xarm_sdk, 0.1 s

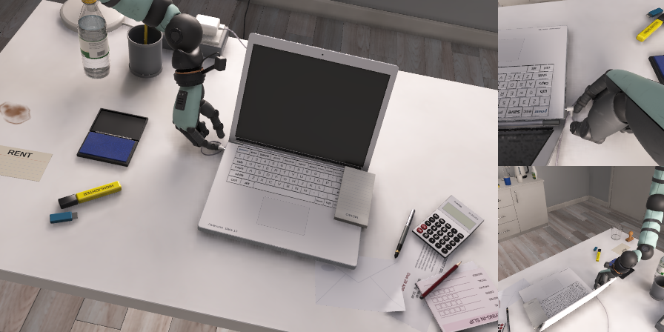R 292 -149 747, 60 -11 -79, -64 -66 -39, 5, tips 15 32 124, 22 61 126, 5 44 74, -11 40 66, -27 38 59. Base. Camera 76 -983 1628, 23 63 -74, 97 -22 11
arm.set_servo_cartesian([291.7, -149.2, 746.8, -153.5, -27.8, -57.5])
arm.set_gripper_position(48)
arm.move_thumb(14.9, 31.8, 124.5)
arm.move_index(21.7, 60.8, 125.6)
arm.move_middle(5.0, 43.6, 73.9)
arm.move_ring(-11.3, 40.0, 65.8)
arm.move_little(-27.1, 37.8, 59.3)
base.move(0.0, 0.0, 0.0)

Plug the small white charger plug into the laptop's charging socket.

arm.set_servo_cartesian([296.3, -151.3, 747.8, -153.2, -28.0, -57.5])
arm.set_gripper_position(46)
arm.move_thumb(15.0, 31.9, 124.5)
arm.move_index(21.8, 61.0, 125.6)
arm.move_middle(5.0, 43.7, 74.0)
arm.move_ring(-11.5, 40.0, 65.1)
arm.move_little(-27.3, 37.6, 58.8)
base.move(-0.1, -0.1, 0.0)
